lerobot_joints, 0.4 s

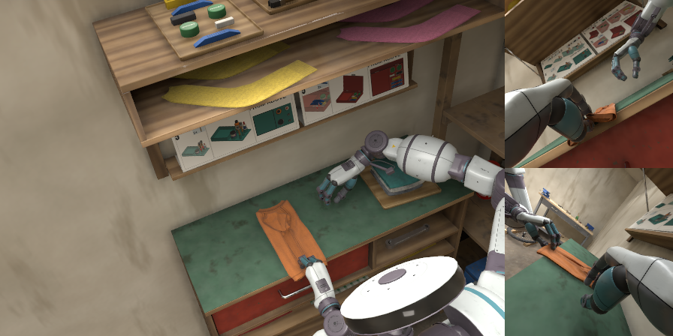R joints 128 57 -94 85 -34 60 103, 797 -234 921, 9 37 -93, 5 93 37, 22, tips 22 36 154, 30 79 155, 6 79 154. L joints 62 27 -63 136 -48 -79 63, 633 -32 852, 83 -5 -56, -56 2 -83, 0, tips 22 -52 150, 29 -72 154, 6 -68 152. Torso joints 286. Base. Camera -249 397 2185, 71 -24 -66, -43 -89 -14
{"right_j1.pos": 127.6, "right_j2.pos": 57.4, "right_j3.pos": -93.6, "right_j4.pos": 84.8, "right_j5.pos": -33.8, "right_j6.pos": 60.3, "right_j7.pos": 103.0, "right_grip.pos": 19, "right_thumb_x.pos": 21.8, "right_thumb_y.pos": 36.4, "right_thumb_z.pos": 153.6, "right_index_x.pos": 29.8, "right_index_y.pos": 79.0, "right_index_z.pos": 154.5, "right_middle_x.pos": 5.5, "right_middle_y.pos": 79.3, "right_middle_z.pos": 154.3, "left_j1.pos": 61.7, "left_j2.pos": 27.0, "left_j3.pos": -63.3, "left_j4.pos": 135.7, "left_j5.pos": -47.7, "left_j6.pos": -78.5, "left_j7.pos": 63.4, "left_grip.pos": 0, "left_thumb_x.pos": 21.5, "left_thumb_y.pos": -52.1, "left_thumb_z.pos": 150.2, "left_index_x.pos": 28.7, "left_index_y.pos": -72.2, "left_index_z.pos": 154.0, "left_middle_x.pos": 6.2, "left_middle_y.pos": -68.3, "left_middle_z.pos": 152.4, "t1.pos": 286.2, "forward.pos": 0.0, "left.pos": 0.0, "turn_left.pos": 0.0}

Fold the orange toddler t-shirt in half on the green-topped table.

{"right_j1.pos": 127.7, "right_j2.pos": 57.4, "right_j3.pos": -93.6, "right_j4.pos": 84.9, "right_j5.pos": -33.8, "right_j6.pos": 60.3, "right_j7.pos": 103.0, "right_grip.pos": 19, "right_thumb_x.pos": 21.6, "right_thumb_y.pos": 36.5, "right_thumb_z.pos": 153.6, "right_index_x.pos": 29.8, "right_index_y.pos": 78.9, "right_index_z.pos": 154.5, "right_middle_x.pos": 5.5, "right_middle_y.pos": 79.2, "right_middle_z.pos": 154.4, "left_j1.pos": 63.0, "left_j2.pos": 26.1, "left_j3.pos": -62.2, "left_j4.pos": 137.4, "left_j5.pos": -41.8, "left_j6.pos": -82.3, "left_j7.pos": 60.0, "left_grip.pos": 0, "left_thumb_x.pos": 25.8, "left_thumb_y.pos": -77.8, "left_thumb_z.pos": 138.8, "left_index_x.pos": 29.3, "left_index_y.pos": -50.3, "left_index_z.pos": 145.0, "left_middle_x.pos": 6.6, "left_middle_y.pos": -60.5, "left_middle_z.pos": 149.3, "t1.pos": 285.5, "forward.pos": 0.1, "left.pos": 0.0, "turn_left.pos": 0.0}
